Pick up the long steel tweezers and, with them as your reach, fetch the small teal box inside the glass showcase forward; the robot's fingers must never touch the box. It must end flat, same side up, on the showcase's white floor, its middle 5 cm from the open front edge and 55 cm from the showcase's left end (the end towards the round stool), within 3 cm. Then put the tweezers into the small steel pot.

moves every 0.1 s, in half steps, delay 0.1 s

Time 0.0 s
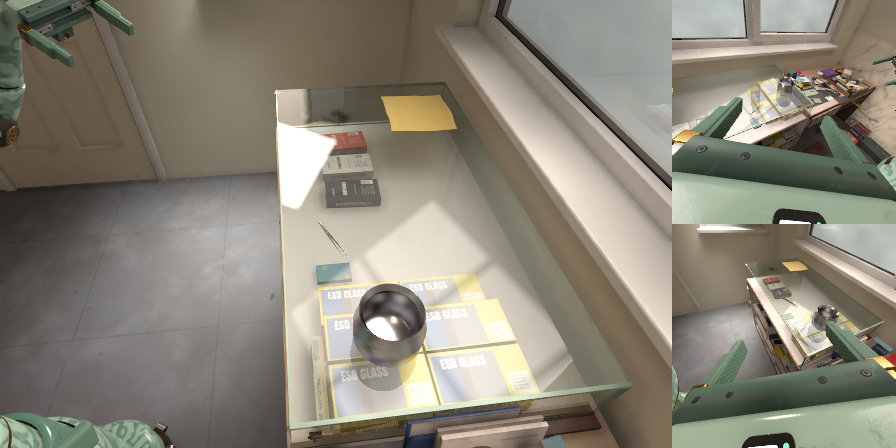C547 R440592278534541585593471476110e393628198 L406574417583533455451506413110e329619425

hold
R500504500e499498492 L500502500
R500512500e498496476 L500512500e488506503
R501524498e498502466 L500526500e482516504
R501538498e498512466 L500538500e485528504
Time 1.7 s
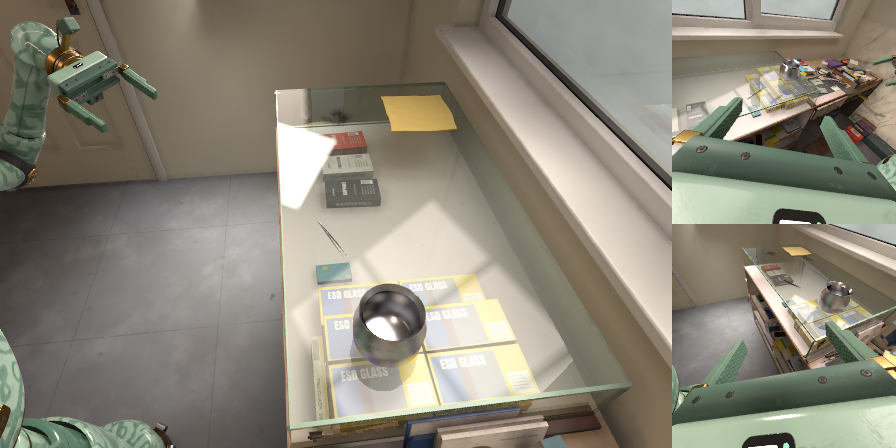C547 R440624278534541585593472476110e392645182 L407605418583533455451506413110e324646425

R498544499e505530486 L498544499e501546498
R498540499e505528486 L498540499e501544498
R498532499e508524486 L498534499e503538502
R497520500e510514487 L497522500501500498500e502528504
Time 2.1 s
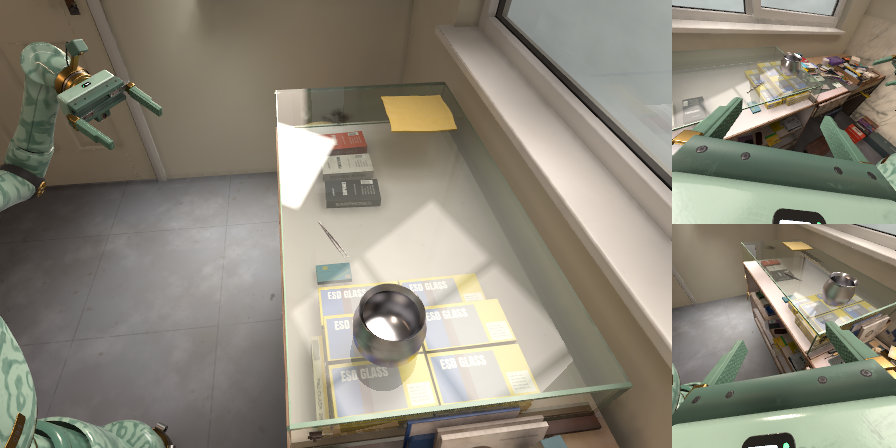C547 R440633278534541585593472476110e393651179 L407614417583533455451506413110e324655424

R497508500e506500489 L497508500
hold
hold
hold
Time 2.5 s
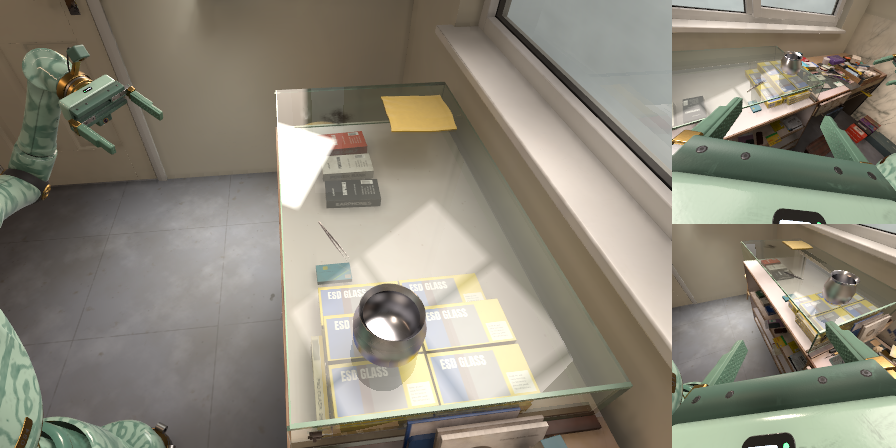C547 R440635278534541585593472477110e395652177 L406616417583533455451507413110e325659425

L500502500
L501502498500500500496
L520508497500502503500
L546518495502504507489
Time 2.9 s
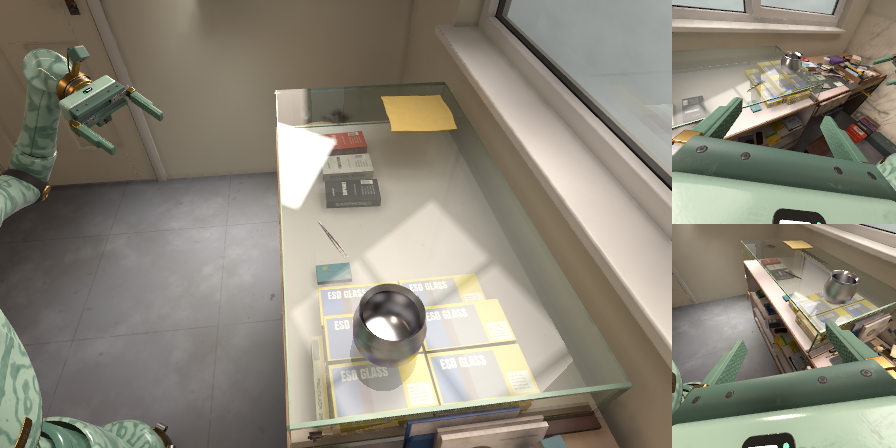C547 R440635278534541585593472477110e395652177 L407616417583533455451506413106e325659425

L573530493506506509500
L589536492507508510493
L597540491506508512500
L598542489508508513493
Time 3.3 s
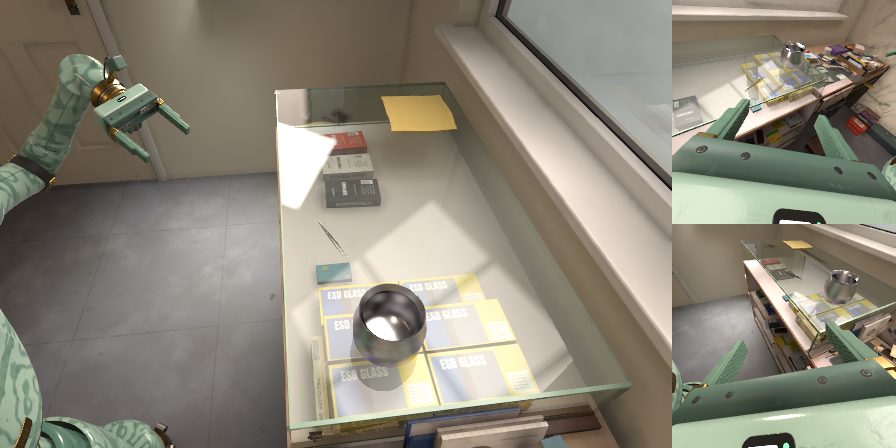C547 R440635278534541585593472477110e395652177 L423623416578541452446506416092e329653429

L598542489508508513500
L598544489506508512493
L594544488506506512500
L589544492507506510493
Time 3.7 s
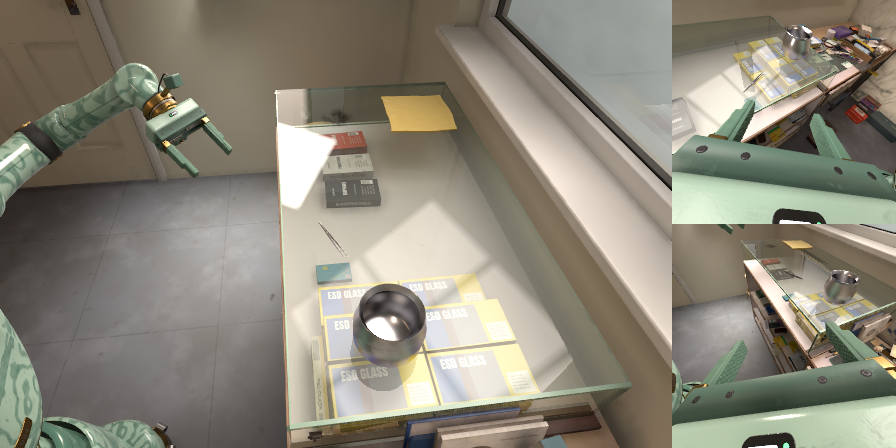C547 R440635278534541585593472476110e395652177 L444632413570550449440504420078e338638436

L584546498507504510500e562320501
L589550505507502510494
L596556495506506512500
L599556492507506510493
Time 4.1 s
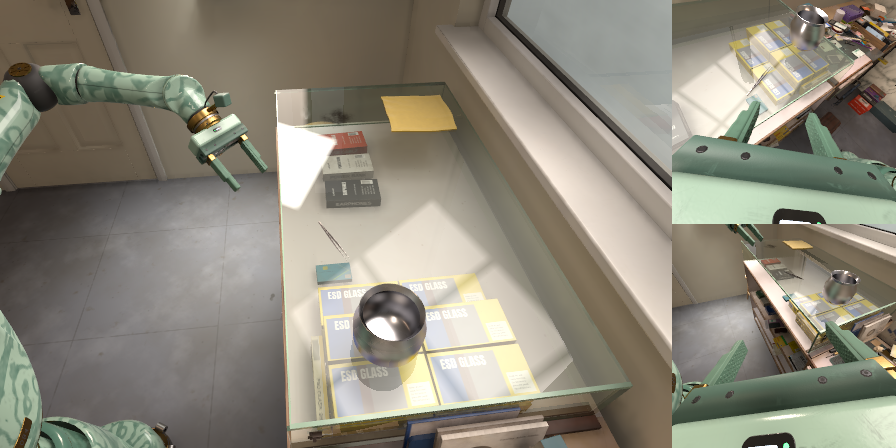C547 R439635278534541585593472477110e395652177 L462641412563559450436503423065e352605436

L596556489506506509500
L593556490506506509495
L590556490507506510500
L586552492507506510500
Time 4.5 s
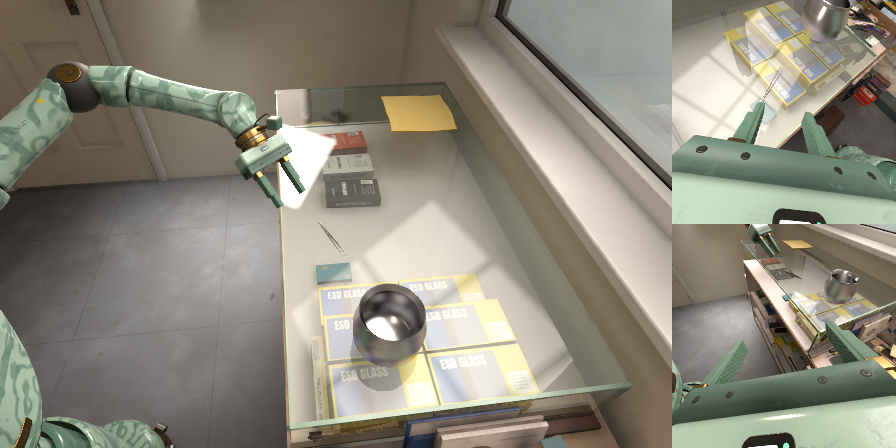C547 R440635278534541585593472476110e395652177 L482653409555566449432501427053e379600428

R498498499501500498500 L569542492505504506500
L548530493502502504500
R497498500 L528516496502502501500
L514508498502500501497
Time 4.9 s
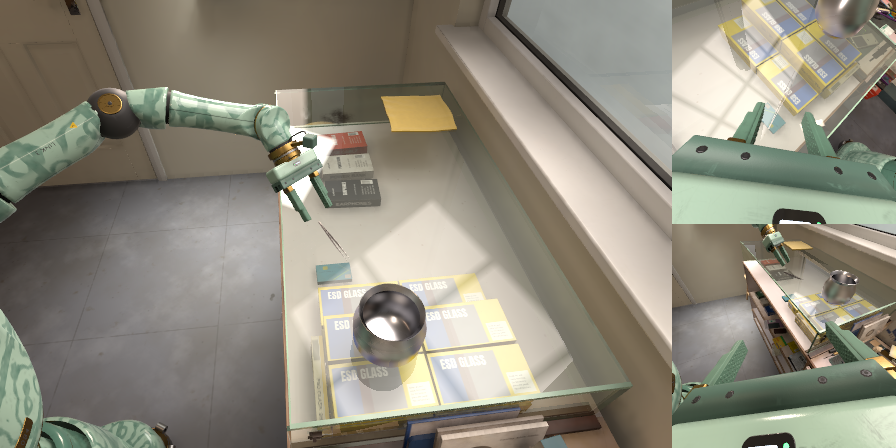C547 R440635277534541585593471476110e394652177 L495661408550570449429499429053e398606417

L506502499
L502500501500500500500
L500498500
hold
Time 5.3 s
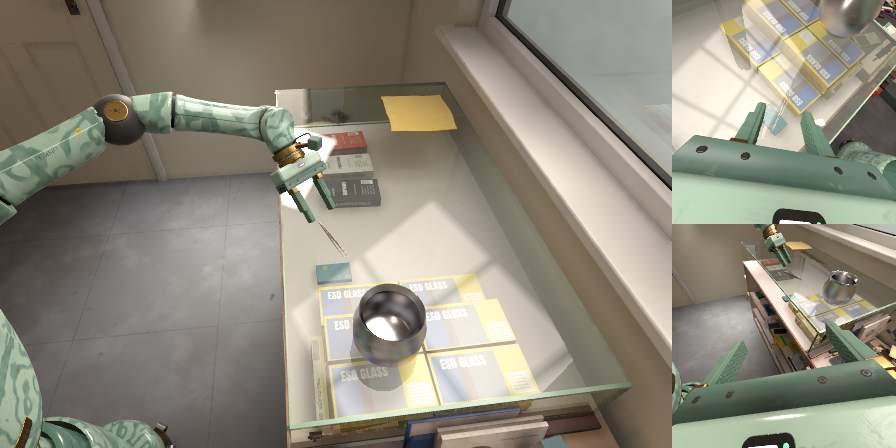C547 R440635278534541585593471476110e394653177 L496662408550571450429500430050e401608414

hold
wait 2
L503522500500498500500
L504544501
L504550501500498500500
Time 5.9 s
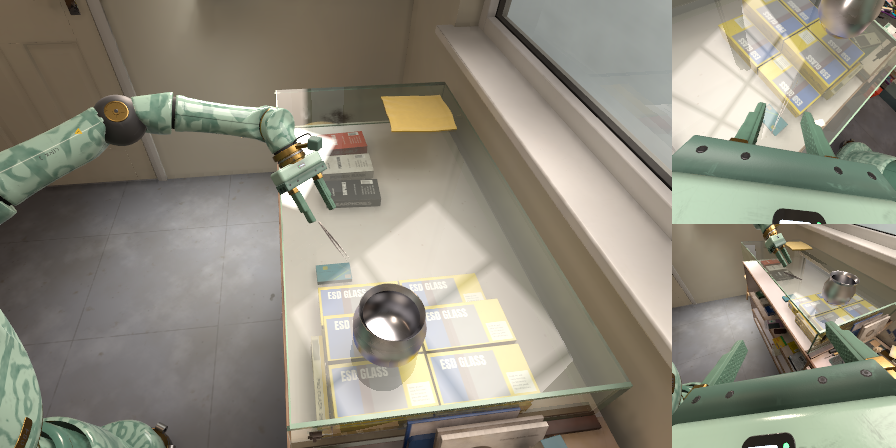C547 R440635278534541585593471476110e394653177 L496663408550571450429500429050e401609414

L504540501e512514487
L503528500e512504484
L503516500e510502487
L500512500e504500491
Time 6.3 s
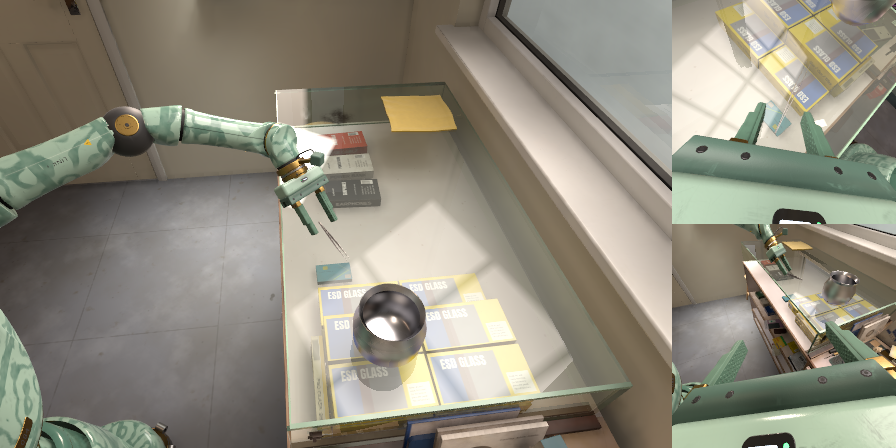C547 R440635278534541585593472476110e394653177 L497672408550571450430500429050e404613412

L500510500e503500492
hold
hold
hold
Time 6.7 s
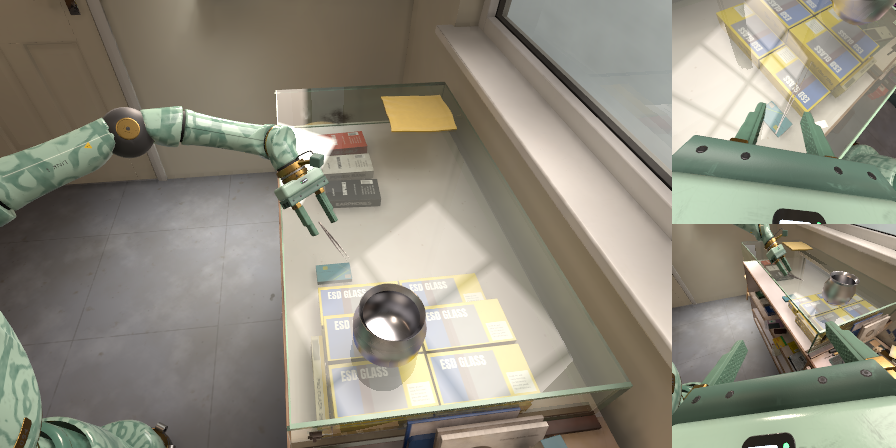C547 R439635277534541585593471476110e394653177 L497672408551570450430501429050e405613411

L500508500500500503492
L500506500500500503460
L500506497500500503460
L495504494499500502483
hold
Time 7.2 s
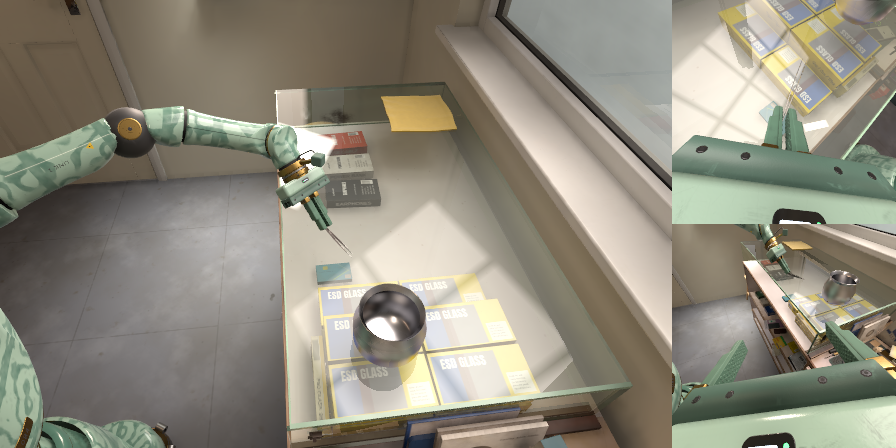C547 R440635278534541585593472476110e394653177 L498672408551571451430501429006e405613411

R500500500
hold
hold
hold
L498480499
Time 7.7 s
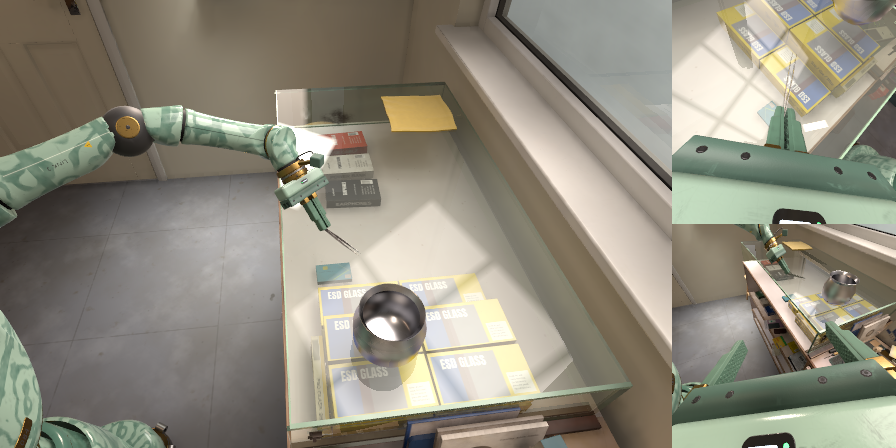C547 R440635277534541585593471476110e394653177 L498672408551570451430500428003e405612411

L494456498498498503500
L472446494488492506500
L444460488480486510500
L425478486474484511500
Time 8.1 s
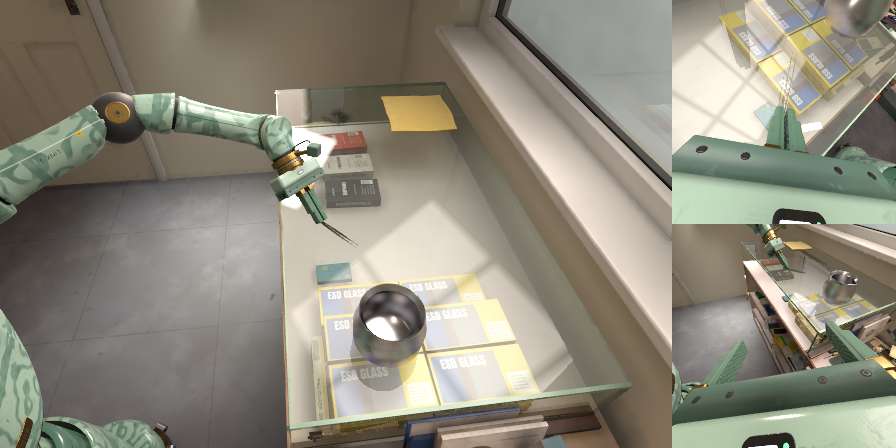C547 R440635277534541585593472476110e394653177 L494665407551569449433495426003e402606413

L419492484470482513500
L416498482468480516500
L414500481468480516500
L414498481468480513500
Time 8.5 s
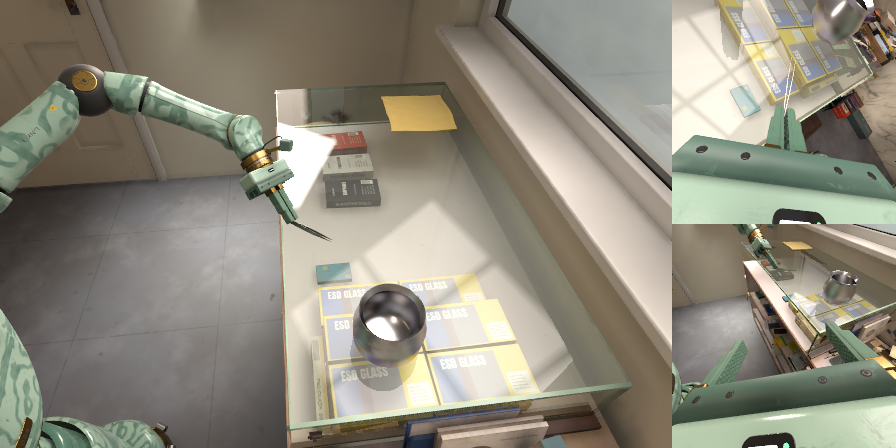C547 R440635278534541585593472476110e394653177 L478663404552563443446473420003e386599424

L415500483468480513500
L418500483469480514500
L416500482468480516500e418506526
L419502481469480514500
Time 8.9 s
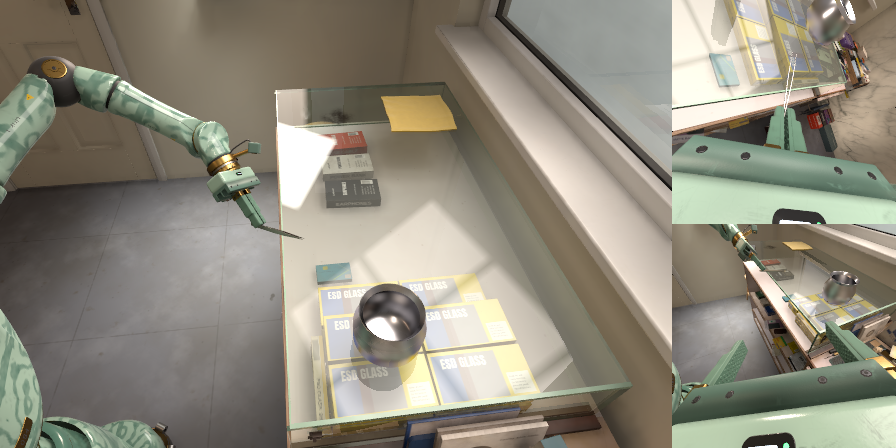C547 R440635278534541585593472476110e394653177 L461664401556555438462451422003e368599432

L423508482468480513500
L432518481468480513500
L443530479469480514500
L460550477472478514500
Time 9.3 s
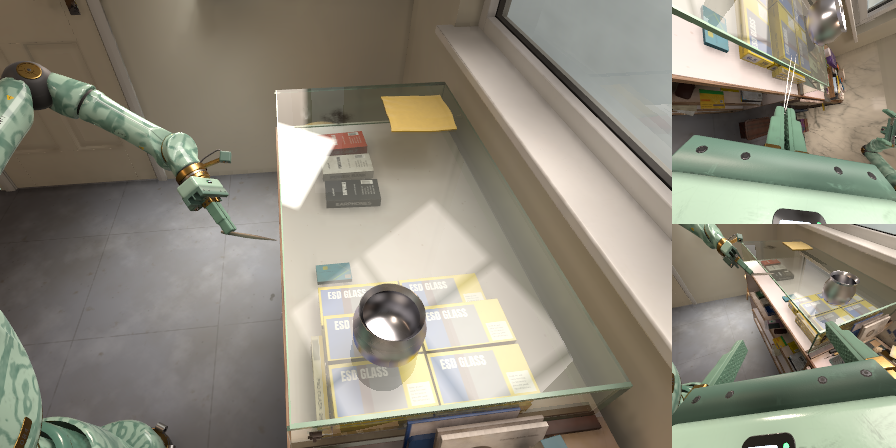C547 R440635278534541585593472476110e394653177 L446666398561546435479431431003e351604436

L478568476473476512500
L493564480478480509500
L501552486485486506500e472598501
L506542492491488506500e466602495
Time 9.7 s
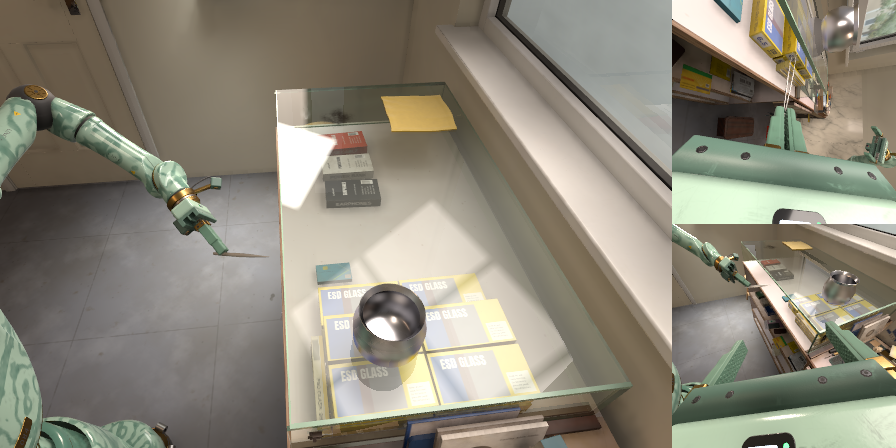C547 R440635278534541585593472476110e394653177 L442679393566540437494419442003e345617438

L509540494489488504500
L516542492488486506500
L534546488484482508500
L552548487480478510500
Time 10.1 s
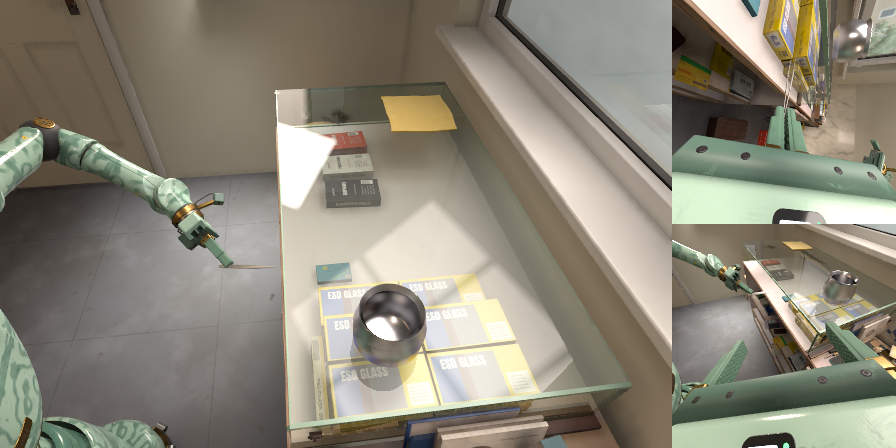C547 R440635278534541585593471476110e394653177 L444688392571538440503414449003e340636437

L567540488477478510500
L574530491478478509500
L578522493481480508500
L579520495481480508500
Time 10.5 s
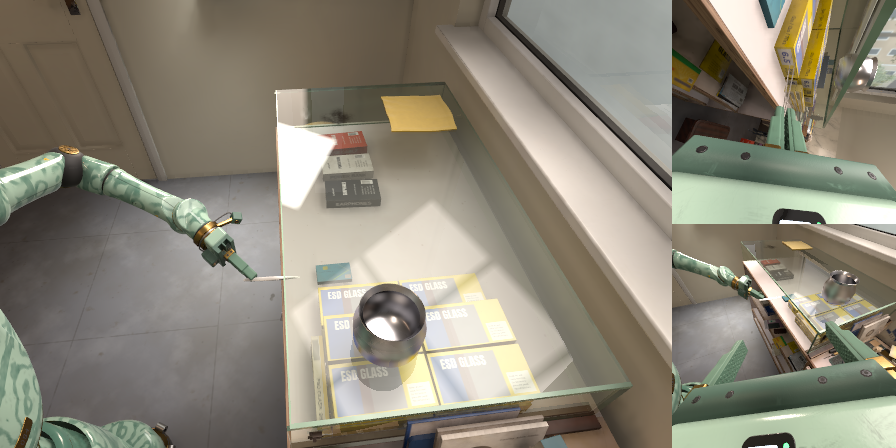C547 R440635278534541585593471476110e394653177 L459696389577533445515408465003e348651432

L581520496480478510500
L572520497481480508500
L557514498485484506500
L537510501491490506500
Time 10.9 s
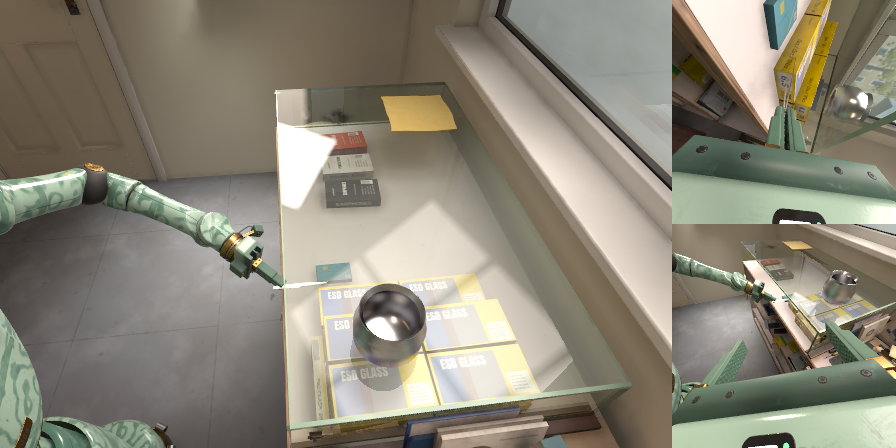C547 R440635278534541585593472476110e394653177 L475700387582531451524405481003e361659427

L520504503496494502500
L509502502497496500500
hold
hold
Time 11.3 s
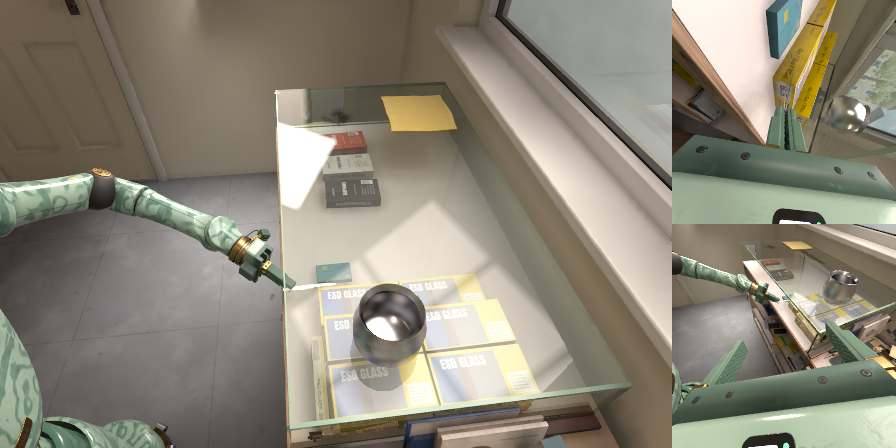C547 R440635278534541585593472476110e394653177 L479701387583531453527405485003e365661424

hold
L499498502
hold
L499498502
L497498500
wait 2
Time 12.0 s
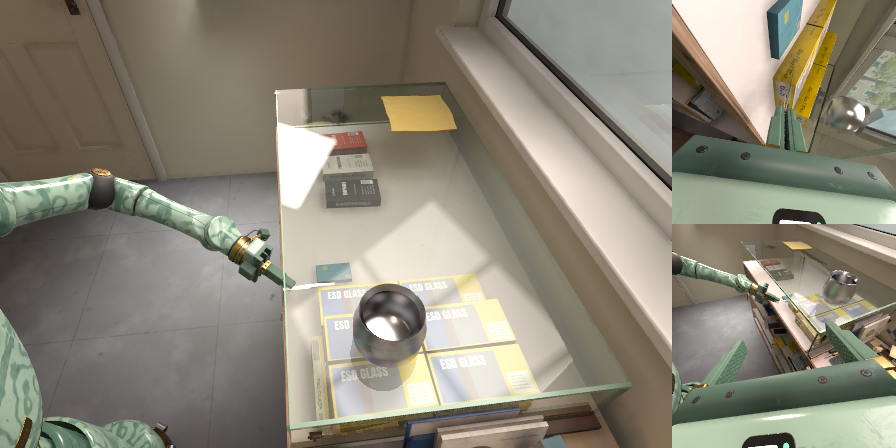C547 R440635278534541585593472476110e394653177 L479701388583531454527405485003e365661424

L500498500
hold
L505510504500500497500
L510526510498498496500
L518524513498498496500
L521512516
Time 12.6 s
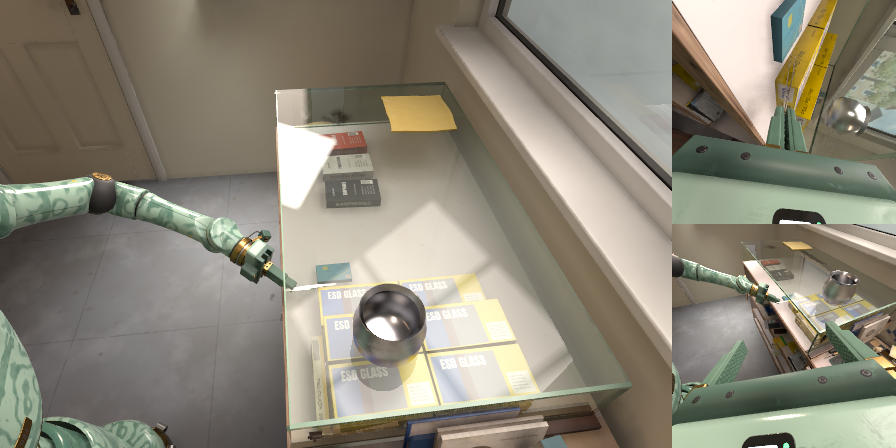C547 R440635278534541585593472476110e394653177 L480704388584529453526404486003e366664422

L518502513501496498500
L507500510500492500500
L504498505500488500500
L504498501500486500500
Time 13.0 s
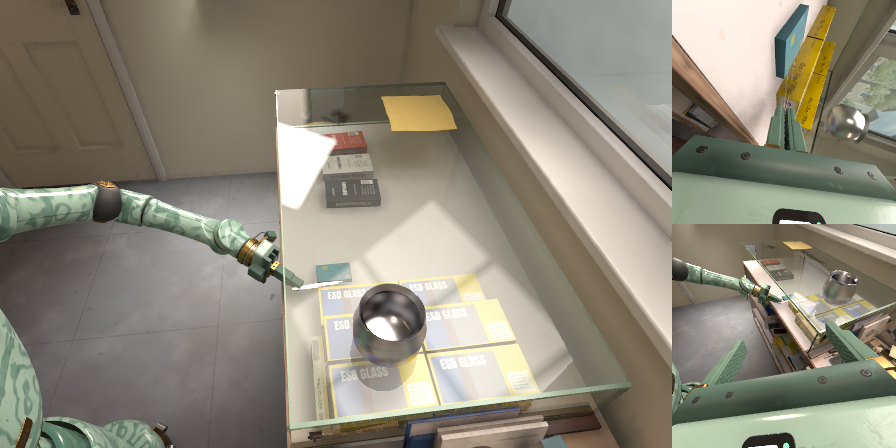C547 R440635278534541585593472476110e394653177 L483705391585528456525404487003e368666420

L505500496500486500500
L505500496500486500500
L505498496500486500500
L505498496500486500500
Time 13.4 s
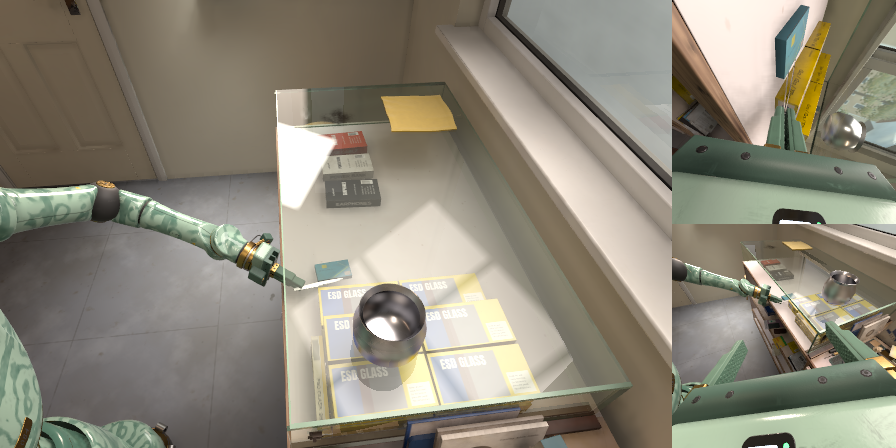C547 R440635278534541585593472476110e394653177 L484705391589528464526404490003e367666420

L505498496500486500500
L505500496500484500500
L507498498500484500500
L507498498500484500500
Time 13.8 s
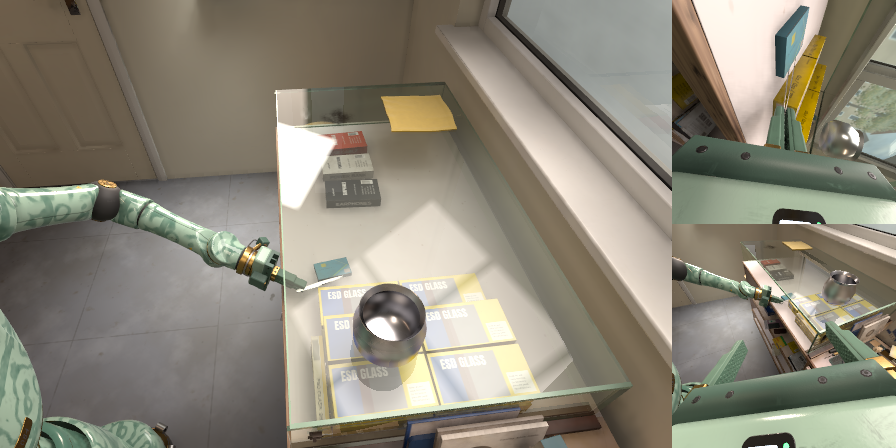C547 R440635278534541585593472476110e394653177 L486705390592528474527404493003e368666420

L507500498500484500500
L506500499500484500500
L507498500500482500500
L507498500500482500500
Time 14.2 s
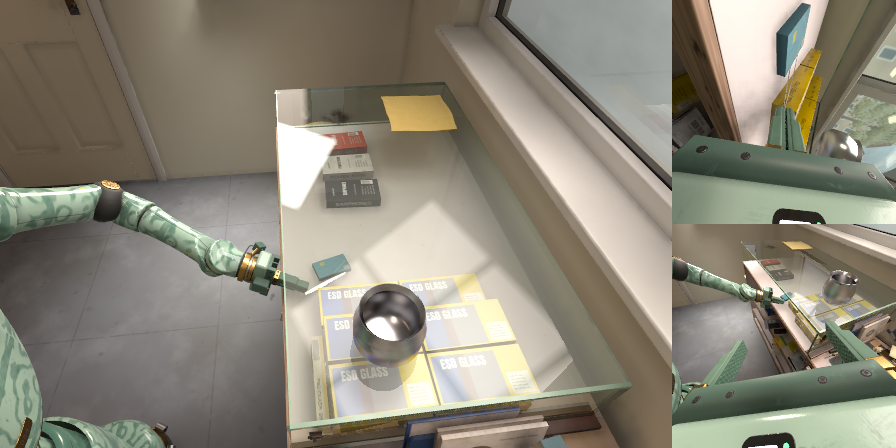C547 R440635278534541585593472476110e394653177 L487705390595528485528404496000e370666419

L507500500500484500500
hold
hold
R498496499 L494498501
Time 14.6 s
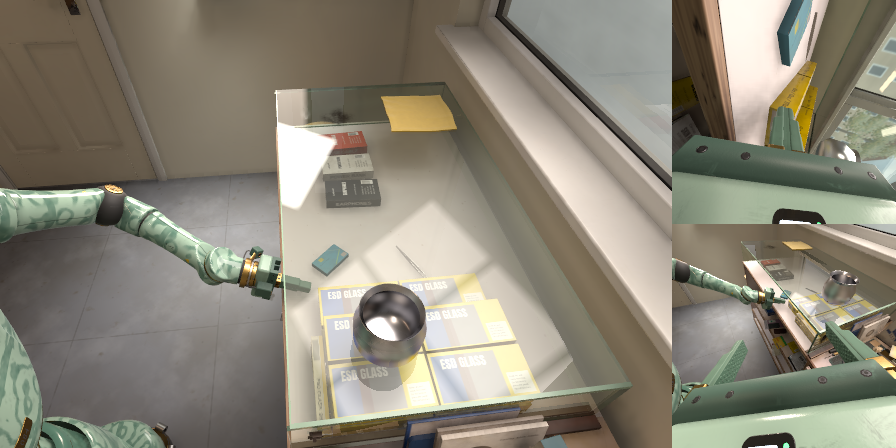C547 R440635278534541585593472476110e394653177 L489705390596528495528404499000e371667417

R501476488 L476488502
R502454477 L455478503500500500510
R502440471 L443472522502496497509
R503436470 L442470544505492494515
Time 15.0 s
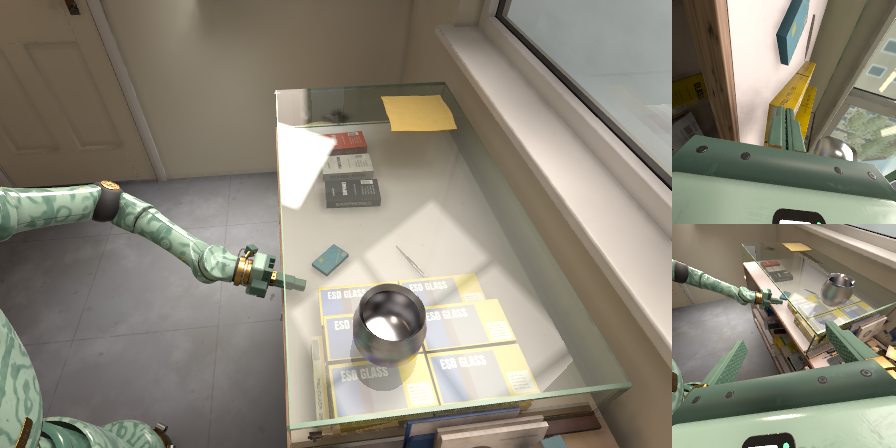C547 R440631275534541585593472476110e395650176 L484703390596528495528404499010e368665420

R503436470 L451474571510490490500
R503436470 L464478591512486487529
R503436470 L476484605514482485500e460494510
R504436471 L487486610514482485513e472498504
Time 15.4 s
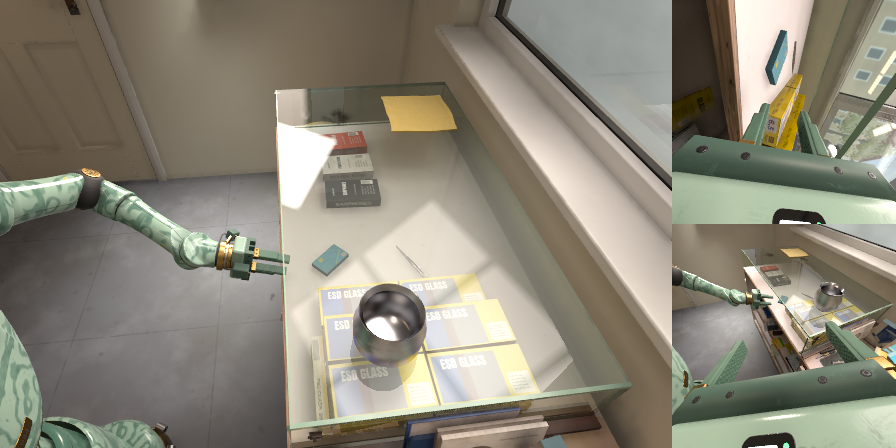C547 R441618269534541585593472476110e397643174 L474698404597522503522403495043e356662426

R505444474 L502488610514482485500e490508497
R501456478 L519494602510482487507e507518488
R501474486 L536498592506484489500
R501488496 L545500579503486492503
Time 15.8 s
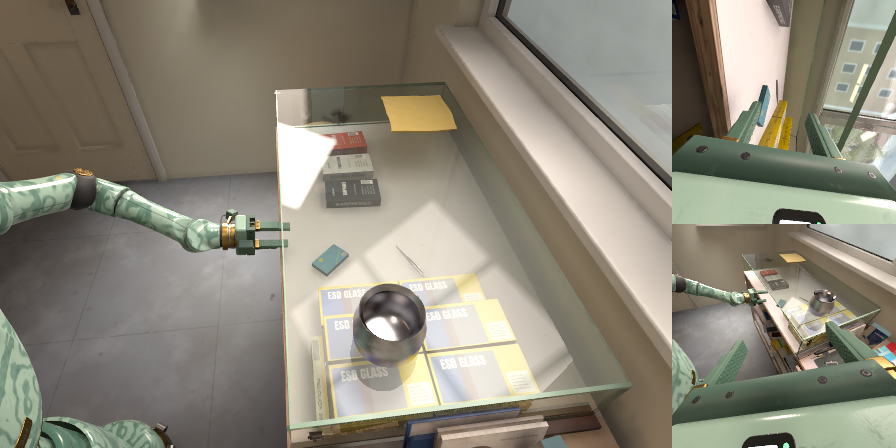C547 R441606263534541585593472477110e399636173 L474696426598512517514402489063e354663425

L538502559501490496500
R500500500 L528502539500492497500
L516500522
L508498509
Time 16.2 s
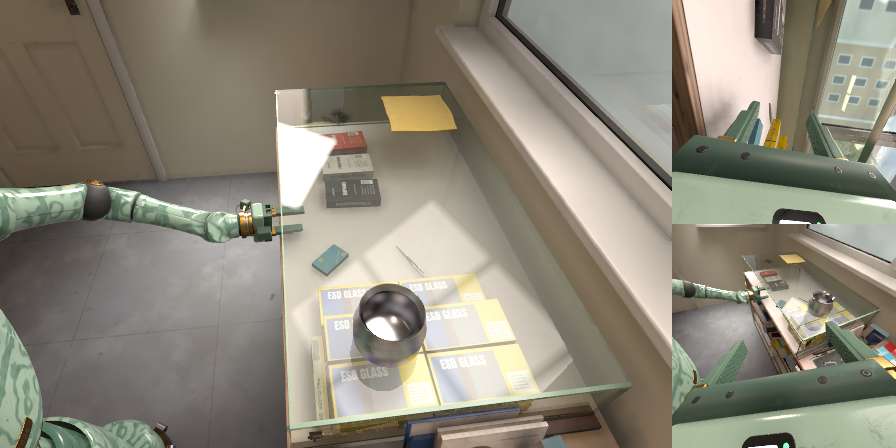C547 R442605263534541585593472476110e399636174 L482696439597507524511401488066e361667421

L504498505
hold
L500500500
hold
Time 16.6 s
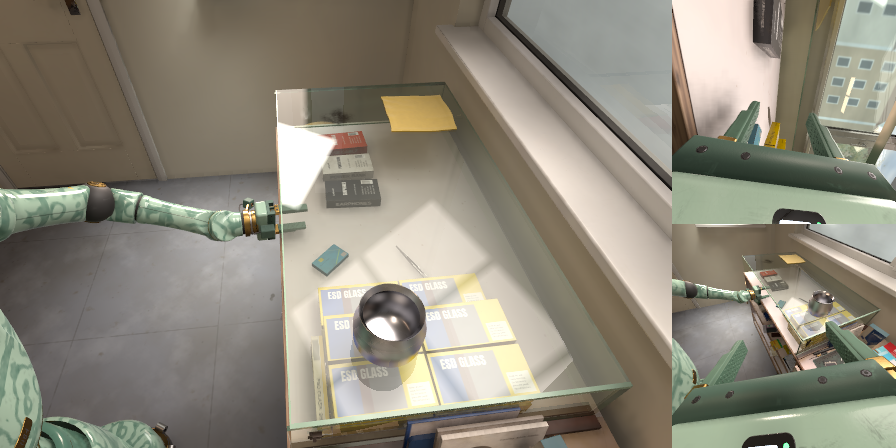C547 R442605263534541585593472476110e399636173 L483696440597507525510401489066e362667420

hold
R500502500 L498498499
R500506500
R500510500e496506495 L499496502501500498500e498504509
R500512500e498508493 Le498506513
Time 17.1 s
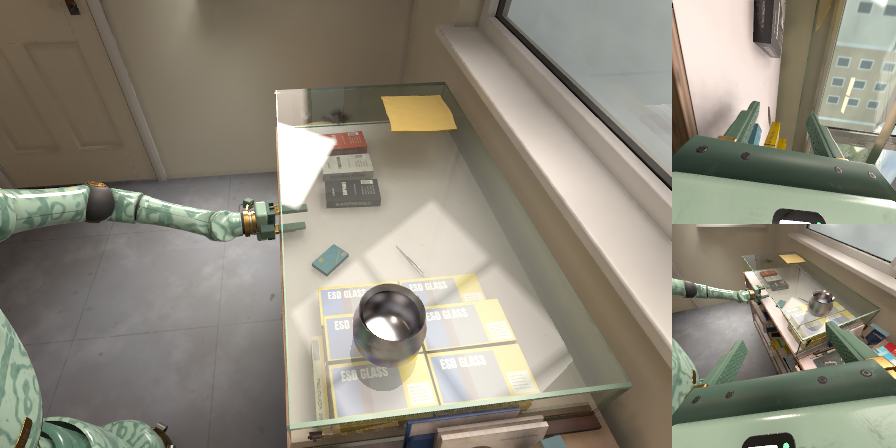C547 R442606263534541585593472476110e399636173 L483696440597507525510401489066e362667420

R500516500e499514494 Le496508515
R500520500e499516494 Le496506515
R498524499e499520494 L498496499e495508516
R500526500e499524494 Le497508518
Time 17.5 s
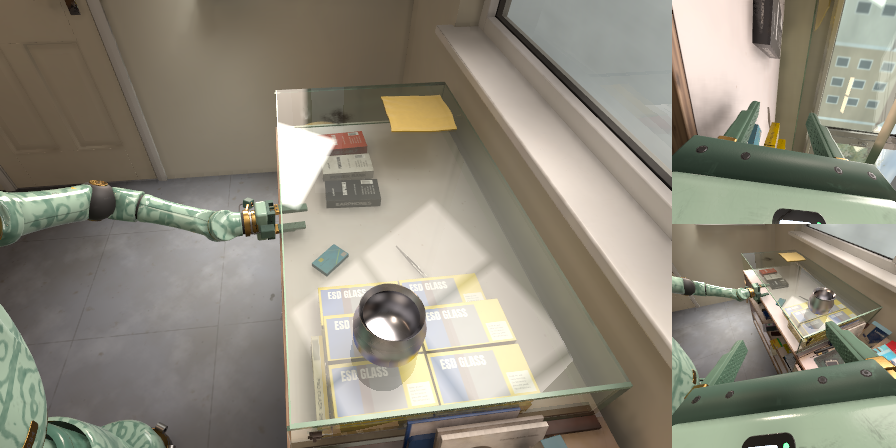C547 R442610263534541585593472476110e398638172 L483696441597507525510401488066e362669423

R500530500e499526494 Le497506520
R500534500e500530493 Le498508523
R500538500e502534494 Le498508523
R499538502502500501500e504536495 L500498500500500500500e498508523
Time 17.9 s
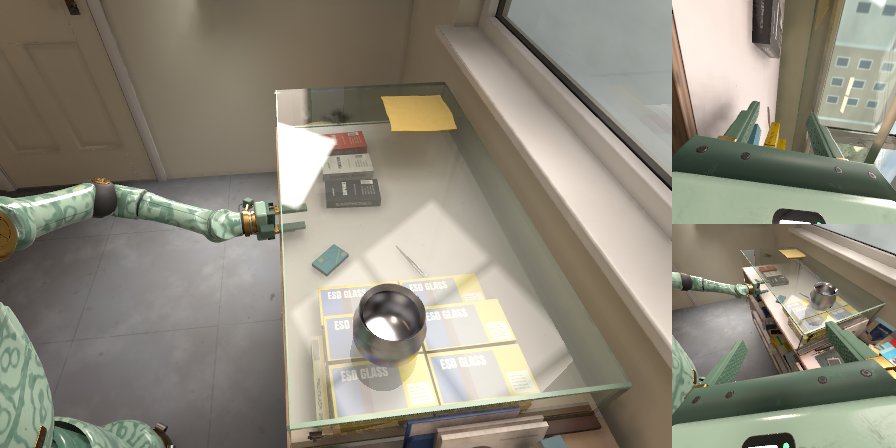C547 R442617263534541585593472476110e398644171 L483696440597507525510401488066e361670427

R500538500e502536494 Le499506522
R498544499e500538493 Le499506522
R498546499e502540494 Le500506523
R500544500e504542495 Le502504521
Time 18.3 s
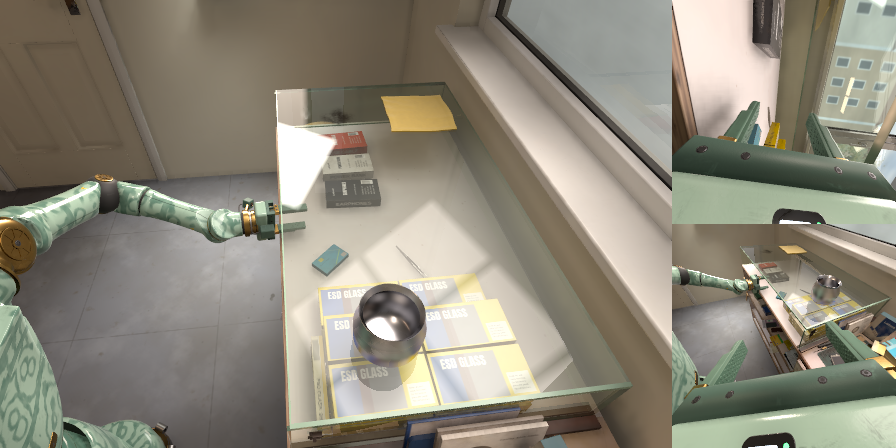C547 R442626263534541585593472476110e398652170 L483696440596507525510401488066e361672432

R499546502e505544496 Le501504518
R497546500e507546498 Le502502517
R498546499e508550499 Le502502517
R498546499e510550500 L500500500500500500500e504500515
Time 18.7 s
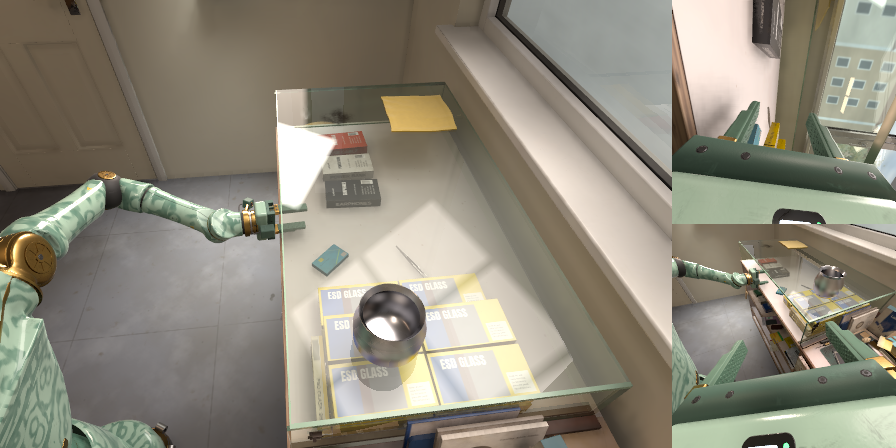C547 R442636263534541585593472476110e399661169 L483696440597507525510401488066e361673436

R500546500e512552501 Le502498514
R497544500e515552504 Le503494512
R497542500e516552502 Le504490511
R497540500e516548502 Le506486509
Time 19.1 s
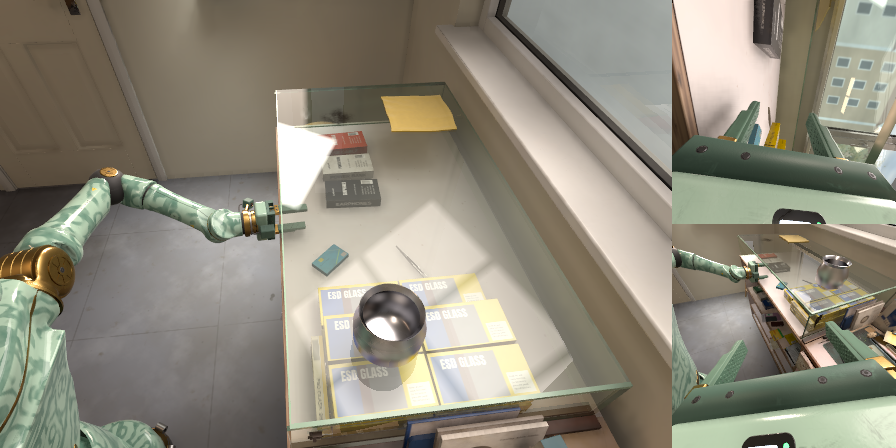C547 R442646263534541585593472476110e402672169 L483696440596507525510401488066e362672439

R497540500e516546502 L499500502e507482508
R497538500e517544500 L499500502500500500500e509478504
R498534499e517542500 L500500500e509478502
R498530499e514536501 Le508480499
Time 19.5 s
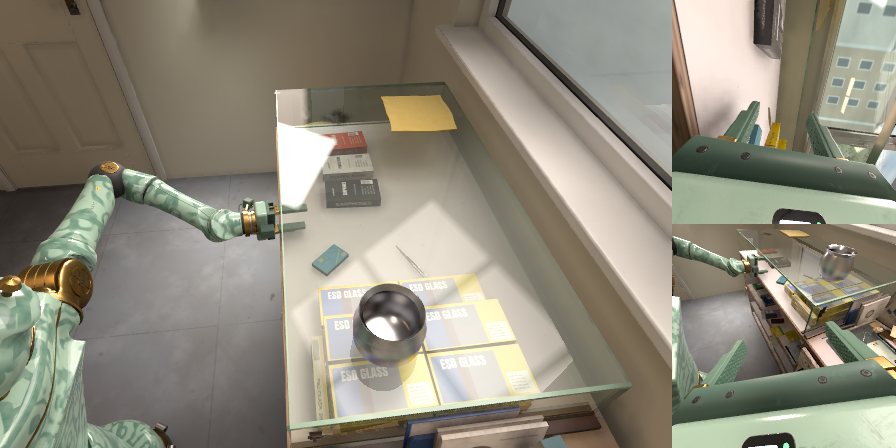C547 R442654263534541585593472476110e405682169 L483696441596507525510401488066e363668441

R497526500500498500500e513534502 Le507482498
R497522500e510530503 Le505486496
R497520500e506526502 L497502500e505492496
R500520500e503520500 L500504500e505494496
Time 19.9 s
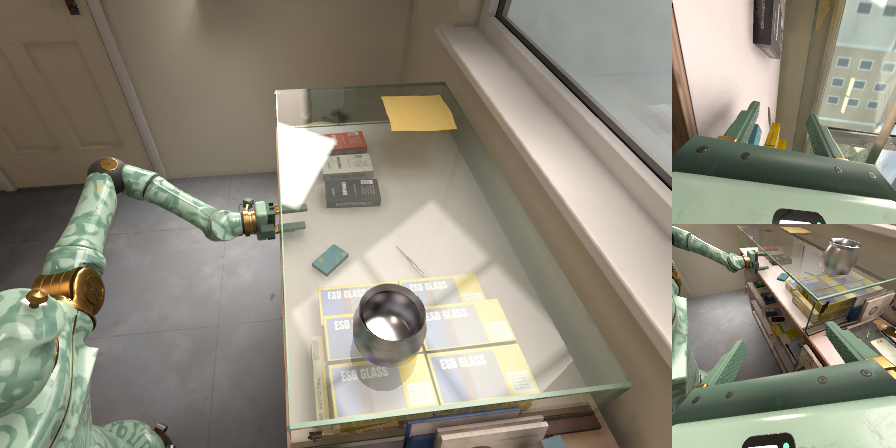C547 R442659263534541585593472476110e408689169 L483696440597507525510401488066e365664440

R498514499e501514498
R498508499e500508497
R498504499
R500502500
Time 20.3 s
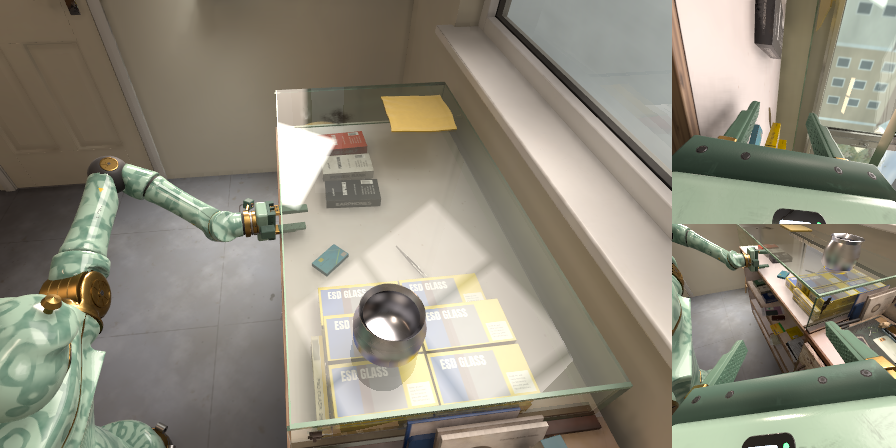C547 R442662263534541585593472476110e408692169 L483696440597507525510401488066e366663439

hold
hold
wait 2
E500490
E501465
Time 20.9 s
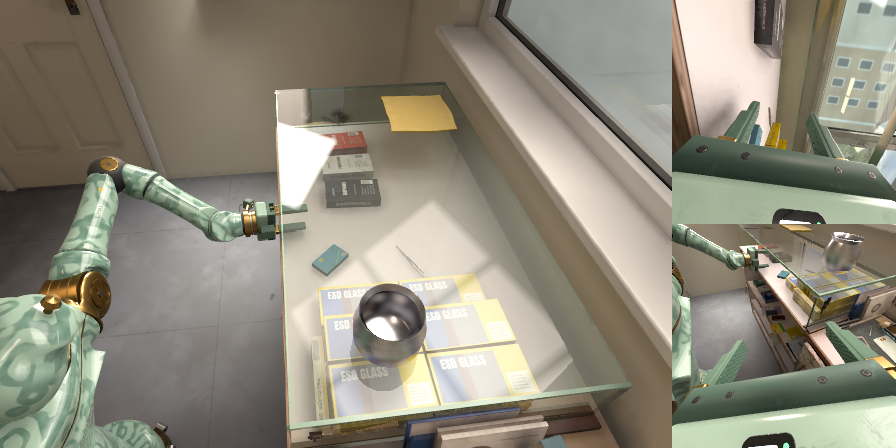C547 R442662263534541585593472476110e408693169 L483696440597507525510401488066e365663439

E502432
E502403
E503388
E503394
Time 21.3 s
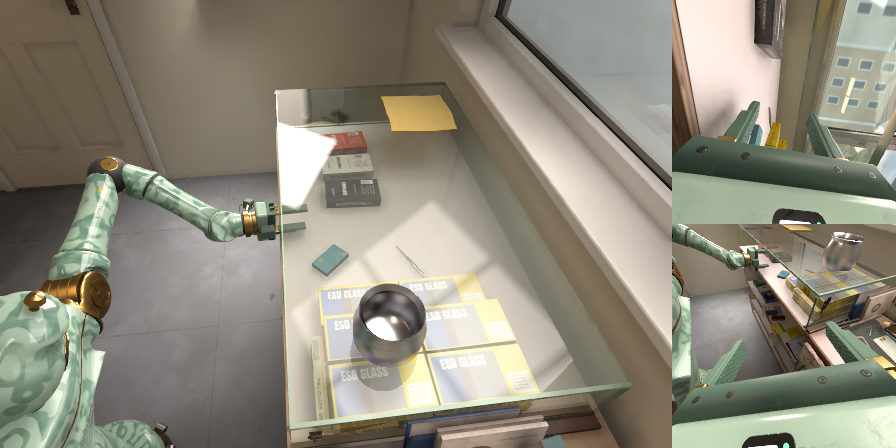C547 R442662263534541585593472476110e408693169 L483696440597507525510401488066e366663439

E502419
hold
hold
hold
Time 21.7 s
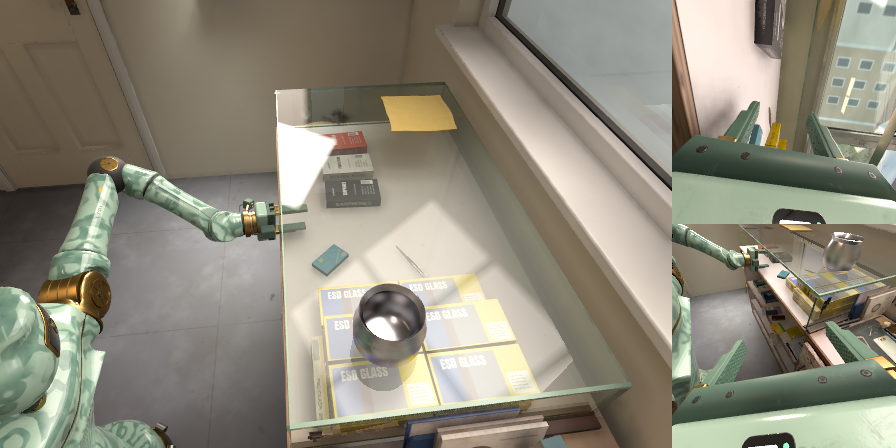C547 R442662263534541585593472476110e408693169 L483696440597507525510401488066e366663439

hold
hold
hold
hold
L525500504500498500500
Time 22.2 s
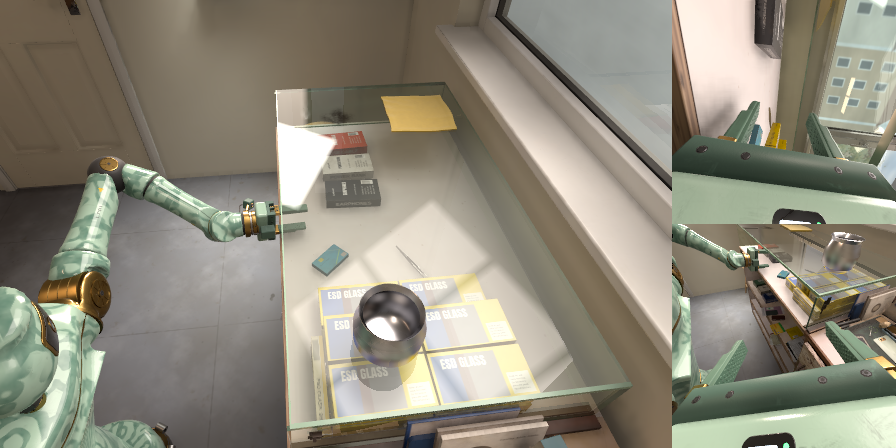C547 R442662263534541585593472476110e408693169 L483696440597507525510401488066e366663439

L548498507500496500500
L555500515500494500500e521646512
L551496517500492500500
L553496513500494500500
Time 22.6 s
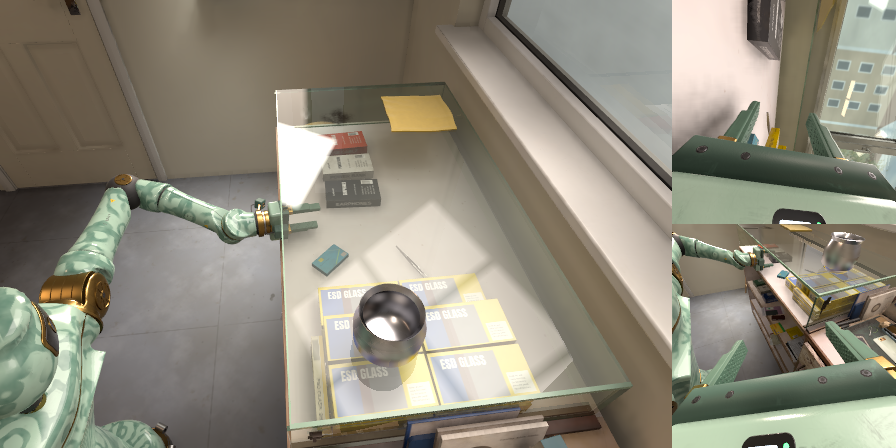C547 R442662263534541585593472476110e408693169 L492696442596507529511401489066e369679441

L566496506501496498500
L568496507501494498500
L553498506
L535496504500496500500
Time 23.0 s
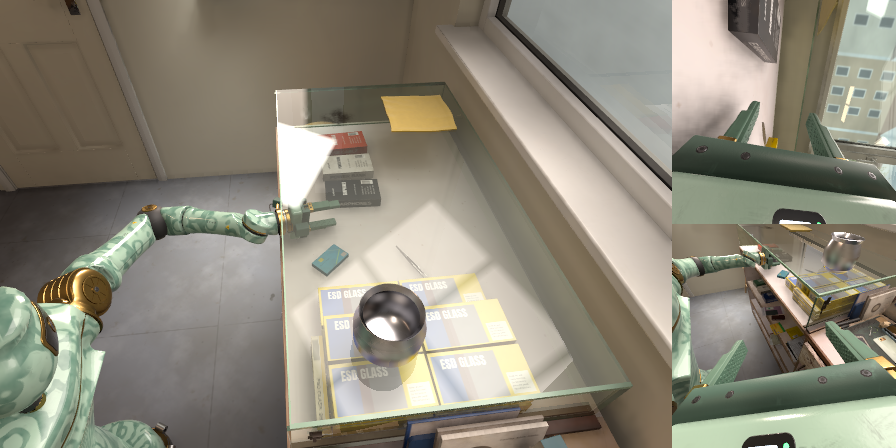C547 R442662263534541585593472476110e408693169 L505696445594507533511401489066e381702437

L518498504
L509498502
hold
hold
